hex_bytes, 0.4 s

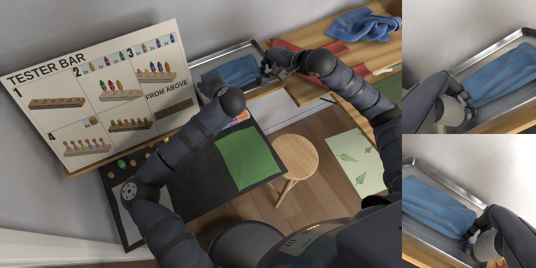R 212 691 556, -18 98 10, -44 -17 88, 0, tips 15 37 124, 17 54 126, 6 44 68, -10 41 60, -21 40 54. L 50 691 476, 6 97 23, 44 18 -88, 0, tips 15 -38 125, 16 -55 126, 6 -43 68, -10 -41 60, -22 -40 54. Base. Camera 1085, 0 90 43, 100 0 0

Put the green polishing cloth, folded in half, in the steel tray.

800800800800800800E417FB7BA8017FB83B8058007FE8308027FF8237FD7FD827800800800800800800E3F7FF83A7FD7FC7C57FE8017FE8287FF803826806807820800800800
